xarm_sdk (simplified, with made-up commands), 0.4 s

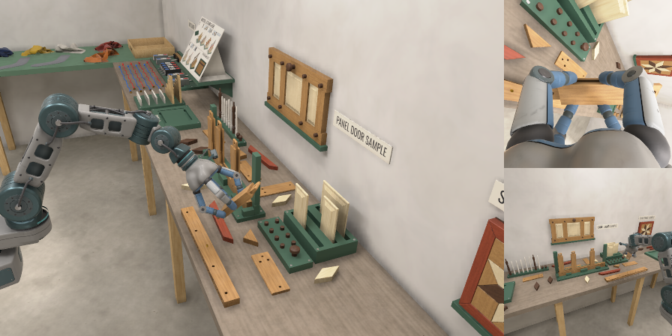R 706 -372 209, 42 -63 -65, -45 -77 45, 59, tips 0 -39 156, 39 0 156, 0 40 157, -40 0 157. Base. Camera 148 -1215 888, 52 70 -49, 81 -59 2
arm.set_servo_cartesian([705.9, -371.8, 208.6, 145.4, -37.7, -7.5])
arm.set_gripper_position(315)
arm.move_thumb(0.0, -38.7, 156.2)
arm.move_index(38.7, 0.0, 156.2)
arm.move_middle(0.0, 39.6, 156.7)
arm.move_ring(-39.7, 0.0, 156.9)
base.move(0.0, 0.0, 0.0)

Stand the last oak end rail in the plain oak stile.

arm.set_servo_cartesian([755.7, -326.9, 197.9, 131.9, -41.8, 11.4])
arm.set_gripper_position(237)
arm.move_thumb(0.0, -9.7, 145.0)
arm.move_index(-4.3, 2.0, 132.2)
arm.move_middle(-5.0, -9.4, 124.7)
arm.move_ring(10.3, 2.0, 125.9)
